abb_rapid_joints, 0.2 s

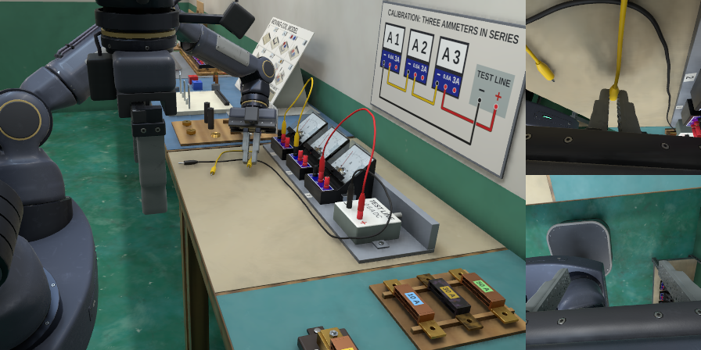R joints 6 -20 10 109 -17 92 3, 259 -281 283, 0 0 -100, 0 -100 0, 110. L joints 15 53 -17 58 22 91 38, 526 308 42, -23 -60 -77, 92 -38 2, 10. Torso joints 444. Base. Camera 234 -734 479, 27 87 -40, 96 -28 3
T_ROB_R: MoveAbsJ [5.6,-19.8,9.9,109.1,-16.6,91.7,3.4], vmax, fine, tool0;
T_ROB_R: g_MoveTo 110.0;
T_ROB_L: MoveAbsJ [15.2,53.0,-16.5,58.0,22.2,91.2,38.1], vmax, fine, tool0;
T_ROB_L: g_MoveTo 9.6;
Set_torso [443.6];
Set_base [0.0,0.0,0.0];

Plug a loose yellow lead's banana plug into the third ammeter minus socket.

T_ROB_L: MoveAbsJ [9.3,46.3,-17.4,62.7,18.0,85.9,36.2], vmax, fine, tool0;
T_ROB_L: g_MoveTo 0.0;
Set_base [-0.1,-0.1,0.0];
